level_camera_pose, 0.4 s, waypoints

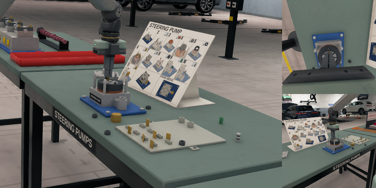R -92 355 1628, 0 100 0, 87 0 50, 1. Base. Camera 460, 2 25 97, 100 -7 0
R477589657500600500587500550001 B500500500

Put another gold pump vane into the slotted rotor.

R477591657500600500587500550000
